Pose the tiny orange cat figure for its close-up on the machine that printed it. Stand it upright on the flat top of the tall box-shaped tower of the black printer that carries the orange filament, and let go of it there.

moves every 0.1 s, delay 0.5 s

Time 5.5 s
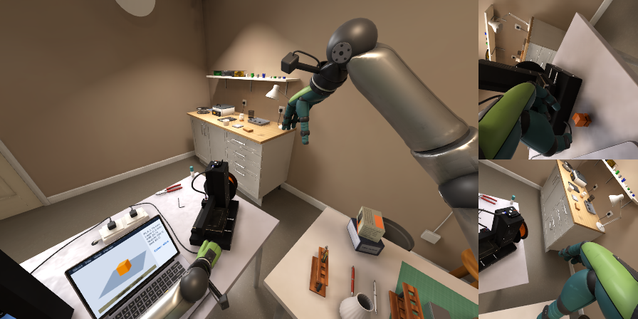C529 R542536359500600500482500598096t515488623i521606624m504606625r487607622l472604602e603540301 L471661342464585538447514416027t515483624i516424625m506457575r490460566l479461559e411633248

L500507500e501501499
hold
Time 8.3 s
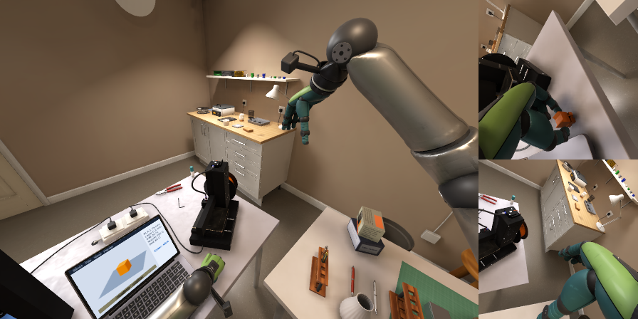C529 R542536359500600500482500598096t515488623i521606624m504606625r487607622l472604602e603540301 L475673332470594518448500415010t515471624i516435625m506457575r490460566l479461559e413635245

L500478494m500500497r500500497l501500498
L501468494m500500497r500500497l500500498
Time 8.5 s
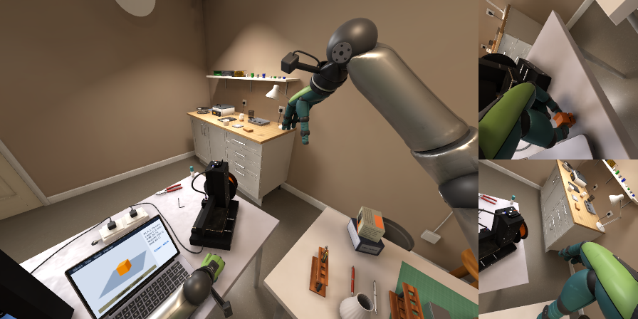C529 R542536359500600500482500598096t515488623i521606624m504606625r487607622l472604602e603540301 L475673332470594518448500415007t515469625i515437626m506457574r490460566l479461559e413635245

L501458496m500500497r500500497l500500498e497495514
L500450500
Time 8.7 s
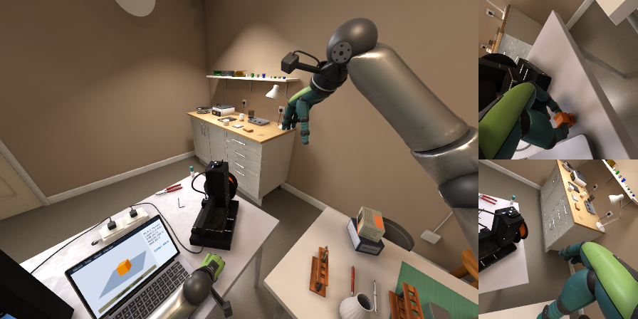C529 R542536359500600500482500598096t515488623i521606624m504606625r487607622l472604602e603540301 L475673332470594518448500415006t515468624i516438625m506456572r490460564l479461558e413635245

L499446504m500500497r500499497l500499498
L500446508499500500500
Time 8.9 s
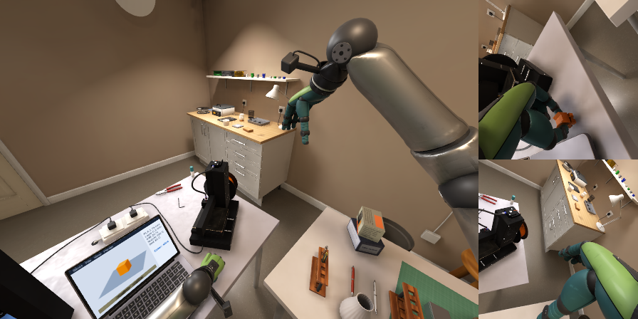C529 R542536359500600500482500598096t515488623i521606624m504606625r487607622l472604602e603540301 L475671331471594518448500415006t515468623i516438625m506456571r490460563l479461556e413635245

L500447512m500500497l500499498
L500447516
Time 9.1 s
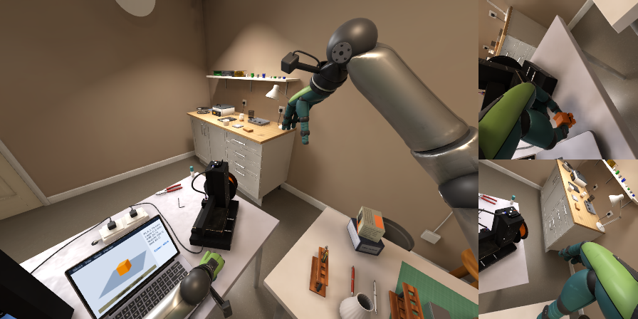C529 R542536359500600500482500598096t515488623i521606624m504606625r487607622l472604602e603540301 L475664330471594519448500415006t515468624i515438625m506456569r490460561l479461555e413634246

L500448518m500499498r499499499l500499499
L500449520
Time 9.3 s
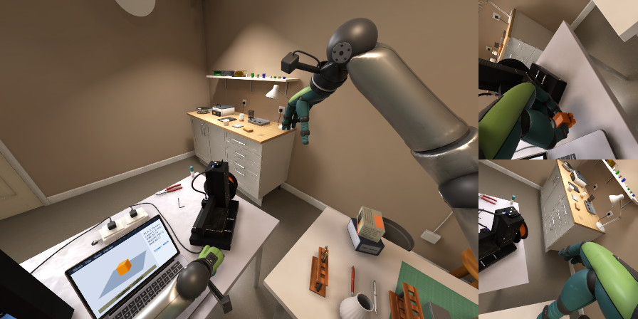C529 R542536359500600500482500598096t515488623i521606624m504606625r487607622l472604602e603540301 L475653329471594519448501415006t515468624i515438625m507456567r490460559l479461554e412633250

L499450522
L498451524r500498499
